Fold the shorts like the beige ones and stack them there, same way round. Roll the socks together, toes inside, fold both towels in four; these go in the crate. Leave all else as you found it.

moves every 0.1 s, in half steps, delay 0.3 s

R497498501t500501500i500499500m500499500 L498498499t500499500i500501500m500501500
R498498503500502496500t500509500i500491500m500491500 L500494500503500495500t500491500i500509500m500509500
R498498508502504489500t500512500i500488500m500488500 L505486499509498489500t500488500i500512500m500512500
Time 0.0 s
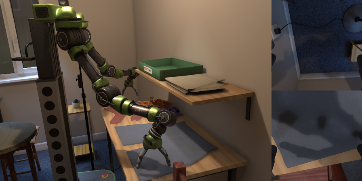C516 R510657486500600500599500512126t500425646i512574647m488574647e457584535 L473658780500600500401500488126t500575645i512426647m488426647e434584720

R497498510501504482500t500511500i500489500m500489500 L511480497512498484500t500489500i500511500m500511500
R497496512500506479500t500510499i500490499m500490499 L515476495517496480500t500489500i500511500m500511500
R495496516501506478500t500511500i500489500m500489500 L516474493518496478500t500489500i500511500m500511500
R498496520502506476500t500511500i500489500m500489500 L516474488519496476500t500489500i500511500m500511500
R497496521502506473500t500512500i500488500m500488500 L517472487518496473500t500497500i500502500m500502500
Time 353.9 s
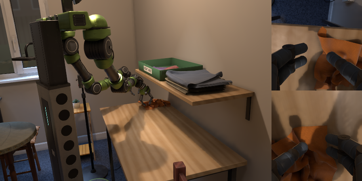C516 R512656702511599503402512482028t500477645i512522647m488522647e465591614 L490643743515599504595485527030t500524645i512477646m488477646e409607671

R522526499496500514500
R519530499496500514500
R513532498497500512500
R508530498497500510500
R502520497
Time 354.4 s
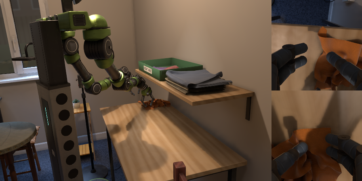C516 R515659702506600501402506482028t500477645i512522647m488522647e468588616 L490643743515599504595485527030t500524645i512477646m488477646e409607671

hold
hold
hold
hold
R494502494m500499500
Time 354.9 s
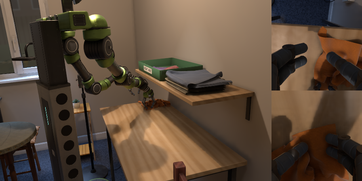C516 R516664702500600500402500482028t500477645i512522647m488522647e472581621 L490643743515599504595485527030t500524645i512477646m488477646e409607671

R491502492t500506499i500495499m500495499
Rt500511496i500491497m500491497
Rt500515494i500488496m500488496
Rt500511496i500491497m500491497
Rt500493503i500505502m500505502
Rt500489505
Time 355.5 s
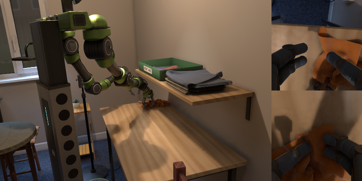C516 R515664702500600500402500482015t500484643i512516645m488516645e471582621 L490643743515599504595485527030t500524645i512477646m488477646e409607671

R499496497
Rt500494502m500504501
Rt500495502
hold
Rt500496501
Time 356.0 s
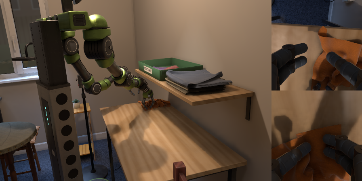C516 R515664702500600500402500482019t500482645i512518646m488518646e471582620 L490643743515599504595485527030t500524645i512477646m488477646e409607671

Rt500496501
R499498495
R499490495
R496482495t500497501
R494476494
R490480494t500501499
R485488494t500503499
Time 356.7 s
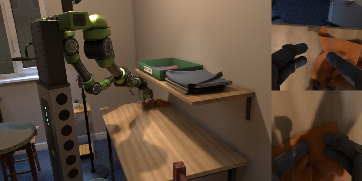C516 R515663702500600500402500482025t500477646i512519646m488519646e471583620 L490643743515599504595485527030t500524645i512477646m488477646e409607671

R483500493
R485510494
R493512496
R502510497
R508506498
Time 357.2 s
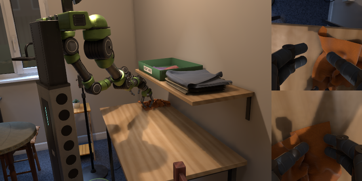C516 R513661701500600500402500482023t500479645i512519646m488519646e469586618 L490643743515599504595485527030t500524645i512477646m488477646e409607671

R512504500
R512502500
R512504500
R507504500
hold
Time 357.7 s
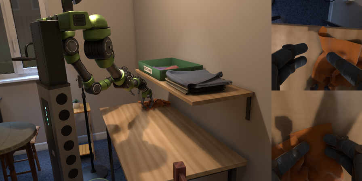C516 R514663701500600499402500482023t500479645i512519646m488519646e470585619 L490643743515599504595485527030t500524645i512477646m488477646e409607671

hold
R500500496
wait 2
Rt500504500i500496500m500496500
hold
R499502497t500504500m500496500
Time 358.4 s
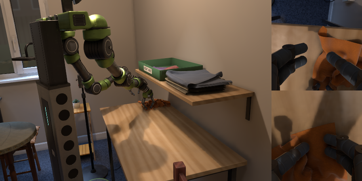C516 R515664702500600500402500482023t500480645i512519646m488519646e471583620 L490643743515599504595485527030t500524645i512477646m488477646e409607671

Rt500504500i500496500m500496500
Rt500504500i500496500m500496500
Rt500504500m500496500
Rt500504500i500496500m500496500
Rt500504500m500496500
Rt500504500i500496500m500496500
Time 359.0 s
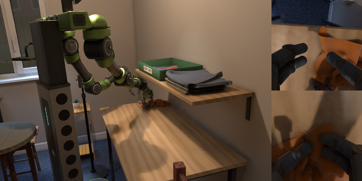C516 R515664702500600500402500482012t500485645i512514646m488514646e471582621 L490643743515599504595485527030t500524645i512477646m488477646e409607671

Rt500504500i500496500m500496500
Rt500505500m500496500
Rt500505500i500496500m500496500
Rt500505500m500496501
Rt500506499i500496500m500496500
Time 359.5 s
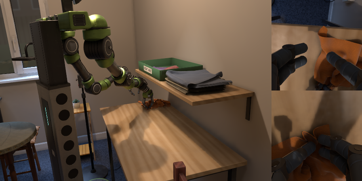C516 R515664702500600500402500482002t500490645i512510646m488509646e471582621 L490643743515599504595485527030t500524645i512477646m488477646e409607671

Rt500506499i500495500m500495500
Rt500502499i500495500m500494500
Rt500503499i500499500m500497500
Rt500508497i500495498m500495498
Rt500514494i500491496m500492496
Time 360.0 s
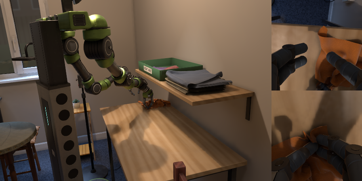C516 R515664702500600500402500482000t500494647i512508647m488505647e471582621 L490643743515599504595485527030t500524645i512477646m488477646e409607671

Rt500517492i500488495m500490495
Rt500516492
Rm500491495
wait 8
R497492494501500498500
R493484492503500495500
R489476491504500493500
R485472489502500492500 L499496497
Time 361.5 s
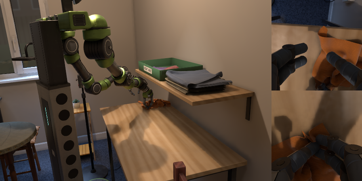C516 R515664702500600500402500482000t500496646i512507647m488502646e471582621 L490643743515599504595485527030t500524645i512477646m488477646e409607671

R480474486502498492500
R478478482501496494500
R472482477501496494500
R465484473500496496500
R460488470500496496500
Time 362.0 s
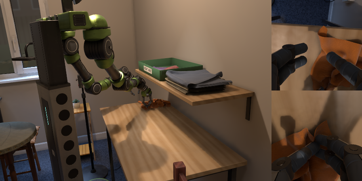C516 R513660701505600501402505482000t500497646i512507647m488502646e468589615 L490643743515599504595485527030t500524645i512477646m488477646e409607671

R458492469500494496500
R460496470500492496500
R462498471499492497500
R464498474501492498500
R466498475500490500500
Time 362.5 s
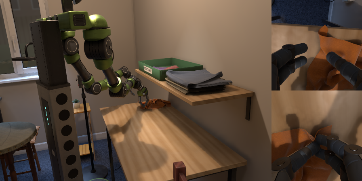C516 R506657696509600502403509479000t500497646i512507647m488502646e462598607 L490643743515599504595485527030t500524645i512477646m488477646e409607671

R467498476500490500500
R470498476499492502500
R473498479498492499500
R476500481498494499500
R484498488
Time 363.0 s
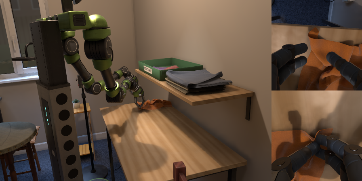C516 R498657691510599503405510472000t500497646i512506647m488502646e458604599 L490643743515599504595485527030t500524645i512477646m488477646e409607671

R493500492500498500500
hold
R499498497
hold
hold
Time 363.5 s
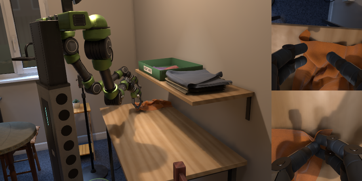C516 R494657687510599502406510468000t500497646i512506647m488502646e456606595 L490643743515599504595485527030t500524645i512477646m488477646e409607671

hold
L509504496501500503500t500501500i500498500m500498500
L519512495500500504500
L530520492499502506500
L533526491499502506500
L536530491499502506500
L537532492498502508500
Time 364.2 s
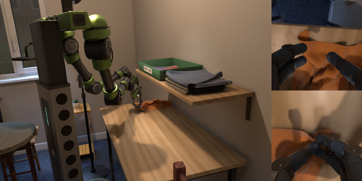C516 R494657687510599503406510468000t500497646i512506647m488502646e456606595 L491644743514599504595486527032t500525645i512476646m488476646e410606672

L537534492498502508500
L537536492499502509500
L537538492499504509500
L536538493499504509500
L531538495498504508500
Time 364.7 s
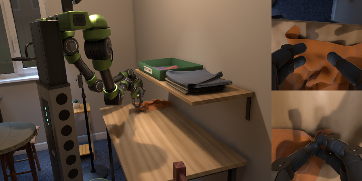C516 R494657687510599503406510468000t500497646i512506647m488502646e456606595 L499651741508600502596492526033t500525645i512475646m488475646e416602674

L526538495498502508500
L516536496
L508532498
L504520498
hold
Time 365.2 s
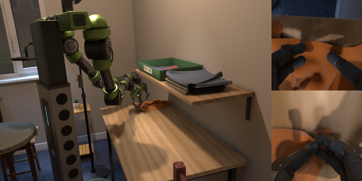C516 R494657687510599503406510468000t500497646i512506647m488502646e456606595 L506660741501600500597499523033t500525645i512475646m488475646e424597678

hold
R501500498 Lt500502501
hold
hold
Lt500503501
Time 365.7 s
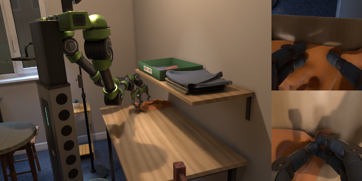C516 R494657687510599503406510468000t500497646i512506647m488502646e456606595 L507664741501600500597499523032t500524645i512475646m488475646e426595679

Lt500497501i500505500m500505500
L498504496
L498506496t500496500
Lt500495500i500505500m500505500
Lt500495500i500505500m500504500
L495506497i500505500m500505500
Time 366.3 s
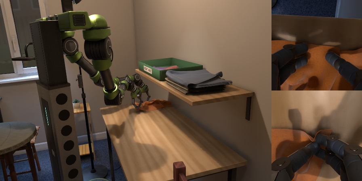C516 R494657687510599503406510468000t500497646i512506647m488502646e456606595 L508664741501600500597499523026t500522646i512479646m488479646e426595679

Lt500496500i500505500m500505500
Lt500496500i500505500m500505500
Lt500496500i500505500m500505500
Lt500496500i500505500m500505500
Lt500496500i500505500m500505500
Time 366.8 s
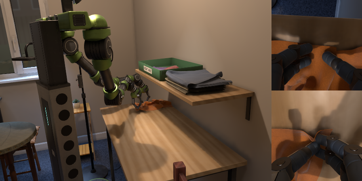C516 R494657687510599503406510468000t500497646i512506647m488502646e456606595 L508664741501600500597499523014t500517645i512486647m488485646e426595679

Li500505500m500505500
Lt500497501i500505500m500505500
Lt500497501i500505500m500505500
Lt500502501i500506500m500505500
Lt500502500i500506500m500506500
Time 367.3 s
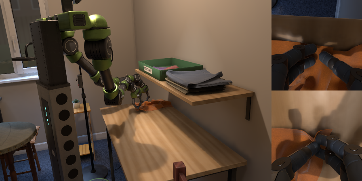C516 R494657687510599503406510468000t500497646i512506647m488502646e456606595 L508664741501600500597499523003t500512645i512492647m488492647e426595679

Lt500497499i500502499m500502499
Lt500491497i500505497m500505497
Lt500486495i500507495m500508495
Lt500487495i500508496m500508496
hold
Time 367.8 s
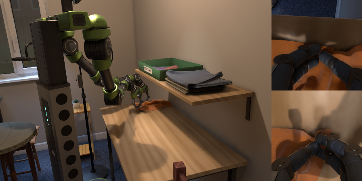C516 R494657687510599503406510468000t500497646i512506647m488502646e456606595 L507664741501600500597499523000t500511645i512498647m488497647e426595679

Lt500491496
L496498495
L496488495500502500500
L498476496501502498500
L501464498503500495500
L503458499501500494500
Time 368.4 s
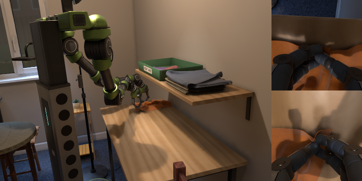C516 R494657687510599503406510468000t500497646i512506647m488502646e456606595 L507664741501600500597499523000t500506643i512499645m488499645e426595679

L504456498502500492500
L507456500502500492500
L511458502503500490500
L517460503503500490500
L520462505503500490500
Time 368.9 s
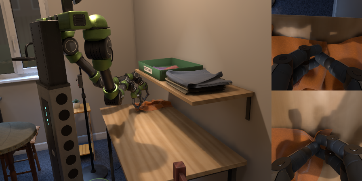C516 R494657687510599503406510468000t500497646i512506647m488502646e456606595 L508656741505600501597495523000t500506643i512499645m488499645e424597678

L523466504503500490500t500494498i500505498m500505498
L523470504503500490500t500500501i500499500m500500501
L517478503502500492500
hold
Lm500501499
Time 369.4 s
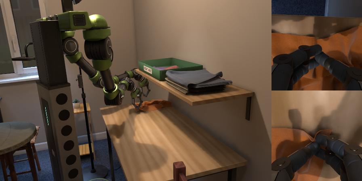C516 R494657687510599503406510468000t500497646i512506647m488502646e456606595 L512649742512599504597488522000t500506644i512499646m488499645e424597678

L501496498
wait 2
L496502495499500502500
L492508493498500503500t500506501i500493501m500493501
L491512492499498506500t500519501i500481501m500482501
L489516491498498508500t500522501i500477501m500476501
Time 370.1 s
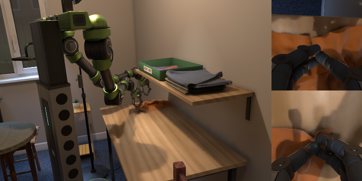C516 R494657687510599503406510468000t500497646i512506647m488502646e456606595 L514647743514599504596485522000t500507645i512497646m488498646e424596678

L490518489497498510500t500522500i500475500m500475500
L489520491497498510500m500482500
L491520492498498511500
L491522492498498511500i500495500
L491524492498498508500i500498500
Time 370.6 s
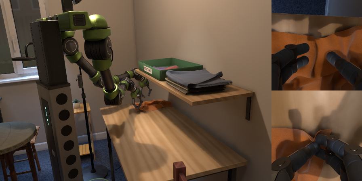C516 R494657687510599503406510468000t500497646i512506647m488502646e456606595 L512650742510599503597490523034t500527646i512477647m488477647e425596678

L491526492499496506500t500501500
L492528493499496506500
L494528494499496506500
L495526497
L497524498499498502500
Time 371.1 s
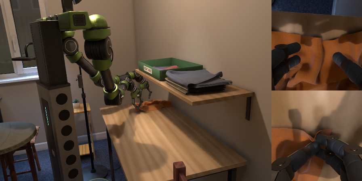C516 R494657687510599503406510468000t500497646i512506647m488502646e456606595 L510655740503600501597496525051t500535646i512466647m488466647e426595678

L497522498
L499522497
L499518497
L499516497
hold
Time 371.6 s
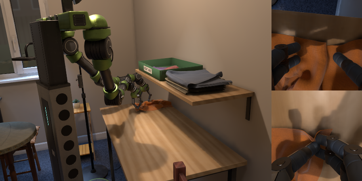C516 R494657687510599503406510468000t500497646i512506647m488502646e456606595 L509661740500600500596500527052t500535646i512466647m488466647e427594679

hold
hold
Lt500496500i500504500m500504500
Lt500495500i500505500m500505500
Lt500495500
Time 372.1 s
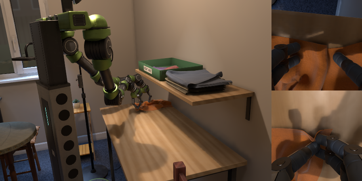C516 R494657687510599503406510468000t500497646i512506647m488502646e456606595 L509664740500600500596500527052t500535646i512466647m488466647e427594679

L498504496500500500500t500495500i500505500m500505500
Lt500494500i500505500m500505500
Li500505500m500505500
Lt500494500i500505500m500505500
Lt500494500i500505500m500505500
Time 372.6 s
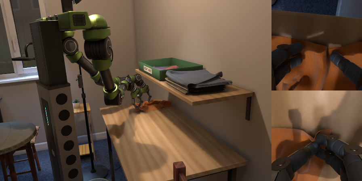C516 R494657687510599503406510468000t500497646i512506647m488502646e456606595 L509664740500600500596500527042t500529646i512470646m488470647e428594679

Lt500494500m500505500
Lt500494500i500504500m500505500
Lt500494500i500504500m500505500
Lt500494499i500504500m500505500
Lt500494499i500504500m500505500
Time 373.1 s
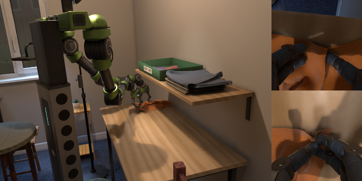C516 R494657687510599503406510468000t500497646i512506647m488502646e456606595 L509664740500600500596500527027t500521646i512476646m488476646e428594679

Lt500495500i500504500m500505500
Lt500496500i500504500m500505500
Lt500496500i500504500m500505500
Lt500495500i500504501m500505500
Lt500495500i500504501m500505500
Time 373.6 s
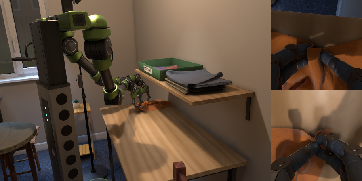C516 R494657687510599503406510468000t500497646i512506647m488502646e456606595 L509664740500600500596500527015t500513645i512481646m488482646e428594679

Lt500495500i500504500m500504500
Lt500495500i500505500m500505500
Lt500494500i500505500m500505500
Lt500498500i500505500m500506500
Lt500496498i500503499m500503499
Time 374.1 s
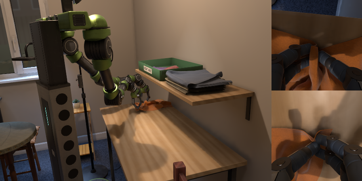C516 R494657687510599503406510468000t500497646i512506647m488502646e456606595 L509664740500600500596500527005t500508646i512486647m488486647e428594679

Lt500490495i500508497m500508497
Lt500485492i500511495m500511495
Lt500484492i500512495m500513495
hold
Lt500487494
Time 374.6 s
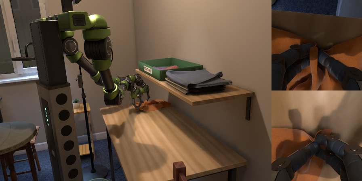C516 R494657687510599503406510468000t500497646i512506647m488502646e456606595 L509664740500600500596500527001t500506646i512487647m488487647e428594679

hold
hold
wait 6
R502500489 L501496494501500498500
R504504481 L504488489
R505506471499500502500 L507484481500500496500
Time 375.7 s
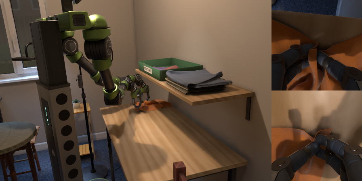C516 R494657687510599503406510468000t500497646i512506647m488502646e456606595 L509664740500600500596500527000t500504645i512488646m488488647e427594679

R506506466501502503500 L510482476501498494500
R505504459500504504500 L511486469
R505504459500504504500 L513490466502496497500
R506504457499504506500 L513492466501494498500
R509504461500506504500 L511496465501494498500
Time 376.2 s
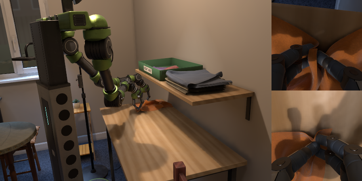C516 R495658683509600503406509469000t500497646i512506647m488502646e456608592 L511662737503600501596497528000t500504645i512488646m488488647e426596677

R507504465498506503500 L511498465499494497500
R505502471498504503500 L510498467
R503500479 L506498478
L503498488
hold
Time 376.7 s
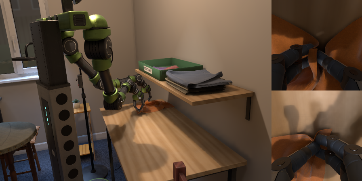C516 R496659675506600502404506472000t500497646i512506647m488502646e456610586 L514661730505600501595495532000t500504645i512488646m488488647e425599672

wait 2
Lt500490495i500509497m500510496
Lt500501498i500502498m500502498
Lt500514500i500493500m500494499
Lt500519501i500490500m500490500
Lt500518502i500490501m500490501
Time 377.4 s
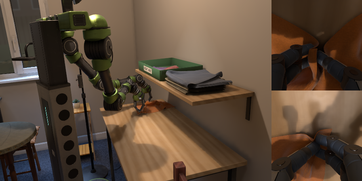C516 R497659673505600501404505472000t500497646i512506647m488502646e456611584 L514661728505600501595495532000t500504645i512488647m488488647e425599671

Lt500509501
Lt500503500i500498500m500498500
hold
hold
hold
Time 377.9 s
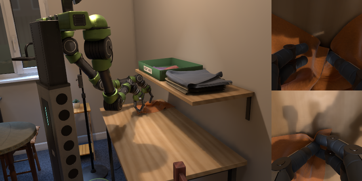C516 R497659673505600501404505472000t500497646i512506647m488502646e456611584 L514661728505600501595495532028t500523646i512478647m488478647e425599671

hold
L499496497
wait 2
L499496497
L498494499
L498486499
L496478500502502501500
L495472501
L494466503
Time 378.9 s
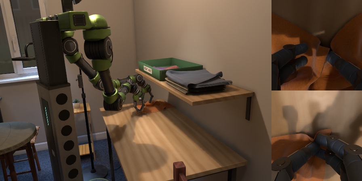C516 R497659673505600501404505472000t500497646i512506647m488502646e456611584 L514660728505600501595495532028t500523646i512478647m488478647e425599671

L489464507500506500500
L482464511500510500500
L470466515500514500500
L461468519500514500500
L453472521500514500500
